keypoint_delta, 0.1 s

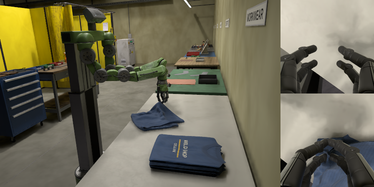R 158 554 1648, 0 100 0, 61 0 -80, 0, tips 18 -3 147, 18 6 148, -18 11 146, -18 -6 147. L 184 529 1932, 0 100 0, 44 0 -90, 44, tips 18 30 146, 18 -30 147, -18 -30 147, -18 30 146. Base. Camera 1448, -1 28 96, 100 5 0

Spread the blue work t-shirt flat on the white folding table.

R499498498500501502500501501t500527483i500462473m500465479r500535476 L500500500498500504502500496t500497500i500504499m500503500r500497500 B500500500
